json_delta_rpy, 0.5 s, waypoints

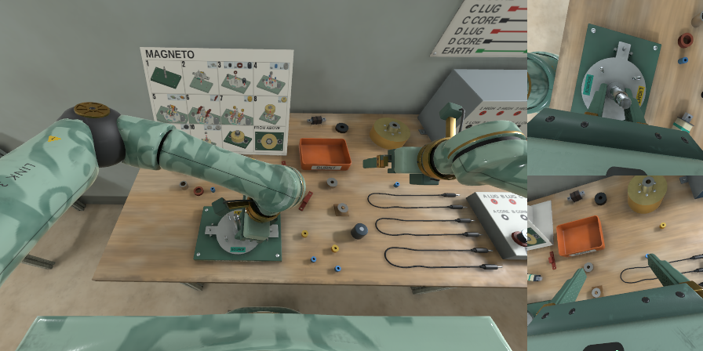R 445 -303 148, 57 -1 -82, -1 -100 0, 110. L 331 56 38, 1 40 -92, 100 -1 0, 29. Base. Head 0 55. Camera 139 0 539, 57 0 -82, 0 -100 0

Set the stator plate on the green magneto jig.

{"right": {"position": {"x": 0.8, "y": -0.1, "z": -0.5}}, "left": {"position": {"x": 0.7, "y": -0.1, "z": -1.7}, "grip": 0.39}}
